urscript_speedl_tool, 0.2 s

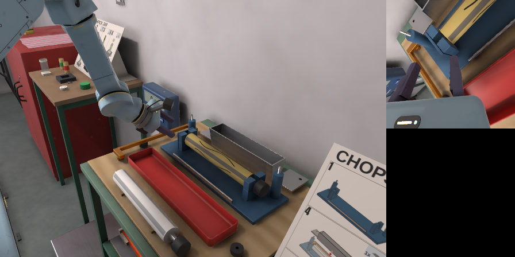R -65 437 758, 72 65 22, 9 23 -97, 55. Base. Camera 533, 0 49 87, 100 -1 0

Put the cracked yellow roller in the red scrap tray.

speedl(in_tool([0.147, 0.187, 0.058, -0.68, 0.29, 1.51]), a=5)
rq_move(60)
set_base([0.000, 0.000, 0.00])
